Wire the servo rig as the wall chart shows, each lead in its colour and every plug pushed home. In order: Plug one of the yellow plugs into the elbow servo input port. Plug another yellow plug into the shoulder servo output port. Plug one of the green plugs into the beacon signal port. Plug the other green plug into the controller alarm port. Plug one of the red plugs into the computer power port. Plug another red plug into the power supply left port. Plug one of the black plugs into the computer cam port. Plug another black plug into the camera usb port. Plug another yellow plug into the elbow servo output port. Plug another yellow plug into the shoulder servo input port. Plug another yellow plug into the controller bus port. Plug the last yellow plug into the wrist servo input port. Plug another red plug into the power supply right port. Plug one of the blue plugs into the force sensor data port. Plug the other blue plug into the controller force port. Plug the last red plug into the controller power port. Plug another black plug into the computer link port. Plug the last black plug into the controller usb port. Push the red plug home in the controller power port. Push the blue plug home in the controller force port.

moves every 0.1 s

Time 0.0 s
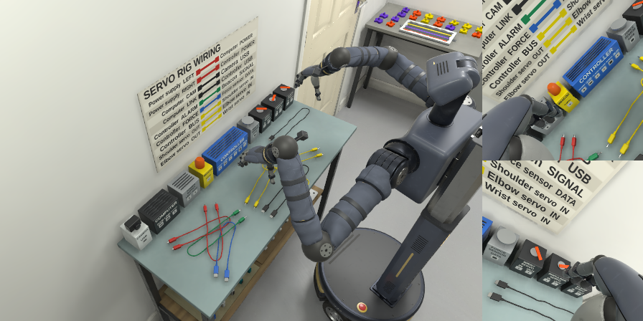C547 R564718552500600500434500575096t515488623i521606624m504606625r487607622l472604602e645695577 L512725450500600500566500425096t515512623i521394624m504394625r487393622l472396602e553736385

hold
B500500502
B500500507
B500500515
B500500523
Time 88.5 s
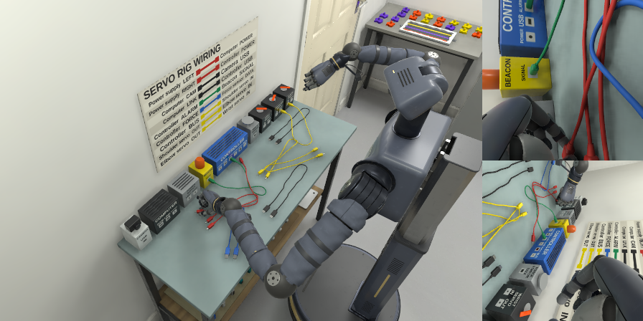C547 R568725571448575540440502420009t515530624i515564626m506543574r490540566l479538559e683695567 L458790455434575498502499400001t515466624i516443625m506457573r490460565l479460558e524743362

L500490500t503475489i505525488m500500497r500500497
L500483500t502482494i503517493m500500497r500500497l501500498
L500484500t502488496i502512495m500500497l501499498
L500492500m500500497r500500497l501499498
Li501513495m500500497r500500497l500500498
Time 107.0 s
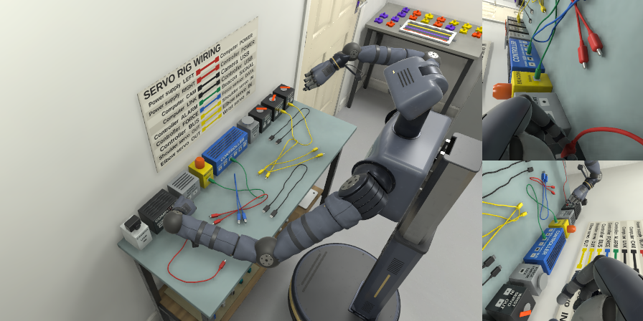C547 R568725571448575540441502420009t515530624i515564626m506543574r490540566l479538559e683695567 L438782445452580536438498421001t516465624i516443625m507455563r490457556l478458551e517749387

L495500502500505501500t503471487i506528486
L494500503500505500500
L494500504501503500500t503472488
L494500505
L493500505
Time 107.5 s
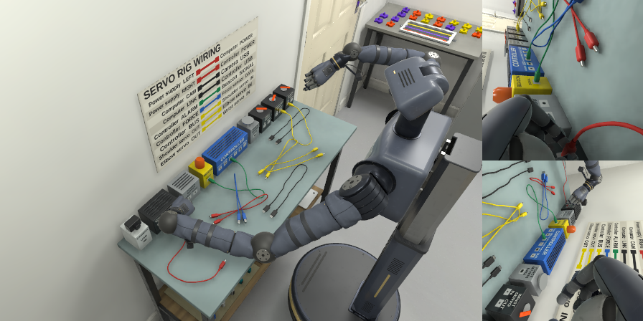C547 R568725570447575540441502420009t515530624i515564626m506543574r490540566l479538559e683695567 L437782446454580540433498426000t517465624i516443625m507455563r490457556l478458551e514746390

L493500506
L493500505
L493500505500500501500t500473487
L492500505
R498501501
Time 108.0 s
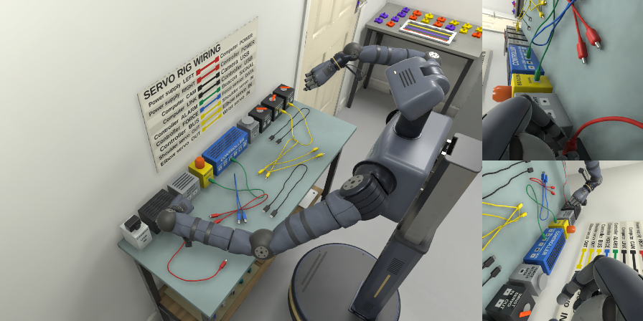C547 R568725570447575540441502420009t515530624i515564626m506543574r490540566l479538559e683695567 L436782447455580539432498426000t519463623i516442625m507455563r490457556l478458551e513745392

L494501504t498475489i506529485
L497501503501496501500
L500501501501493501500
L502501500500494500500t497474489
L503500499500496500500
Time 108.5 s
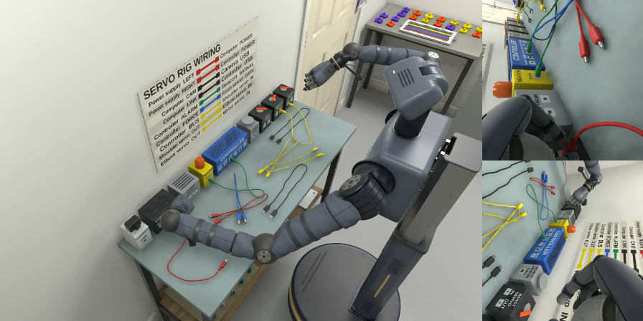C547 R568725571448575540440502420009t515530624i515564626m506543574r490540566l479538559e683695567 L437782447452580536437498422000t518464624i516443625m507455563r490457556l478458551e516748389

L502500499
R500500500 L501500499500499500500t498476489i505526487
Lt498480492i504522490m500499499
Lt497487496i503515494
L501500500t498492497i501510496
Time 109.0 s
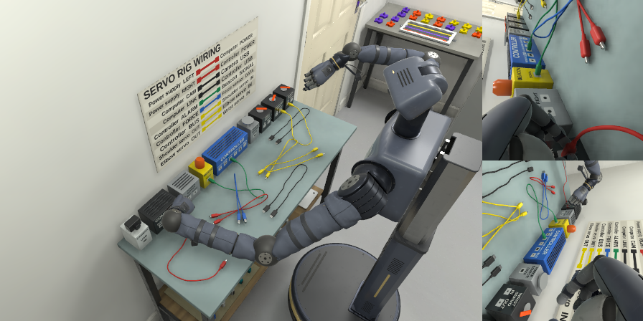C547 R568725571448575540440502420009t515530624i515564626m506543574r490540566l479538559e683695567 L437782447451580535439498421002t516465624i517443625m507455562r490457556l478458551e517749388

Lt500498499i500503499m500501501
L500500500t501500500i500499500m500501501
Lt501501500i500498500
L501497499t500503500i499497500
L507489495t500503500i499497500
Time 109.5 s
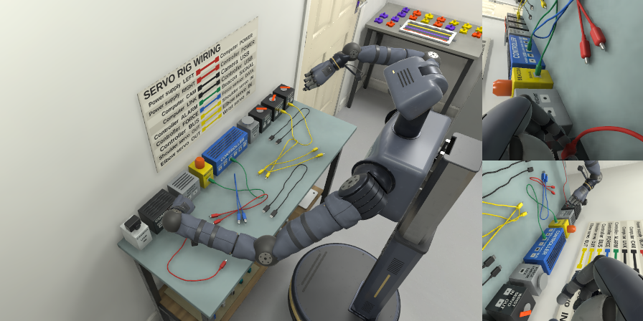C547 R568725571448575540441502420009t515530624i515564626m506543574r490540566l479538559e683695567 L437782446451580535439498421005t516468624i516440625m507455563r490457556l478458551e517749388

L511481491500499499500t500503500
L511478491498494497500i500497500m500501504r500501502l500501501
L510481491496489494500t500501500r500502506l501503503
L511488486494484490500t499500500m500502505r500501505l501502506
L513494481494480487500m499500506r500501503l500501504
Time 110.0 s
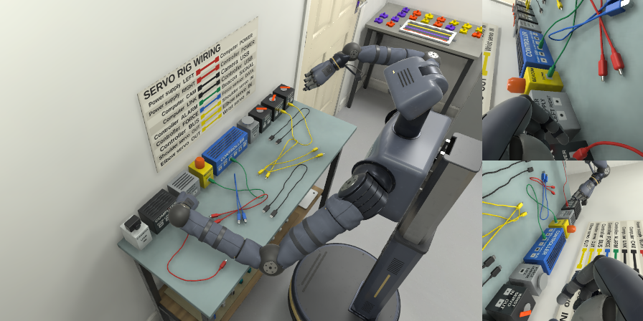C547 R568725571448575540441502420009t515530624i515564626m506543574r490540566l479538559e683695567 L443773440454586523452498412009t516470624i516436625m507457567r490459560l479460554e520750380

L515498477494478485500r500502504l500500502
L516499476495477484500m499499504l500500502
L516499476497476483500m500500502
L515499476498476483500m500500502r500500502
L514499475499477483500m500500502l500500502e510504489
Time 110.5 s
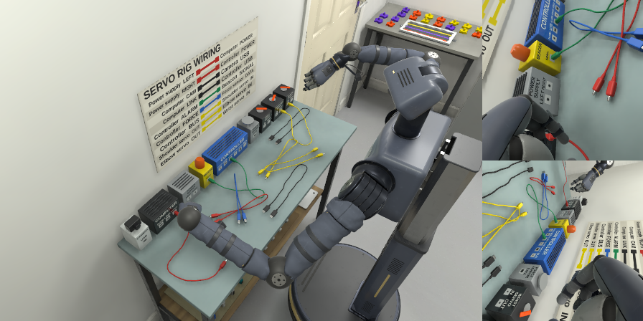C547 R568725571448575540441502420009t515530624i515564626m506543574r490540566l479538559e683695567 L453773426478597500494499400009t515470624i516436626m506457573r490461564l478460557e525751371

L514499474501477483500r500499501
L515500474502476483500r500499501
L515500474503476484500
L515500474505477484500l501501501
L515501473507477484500
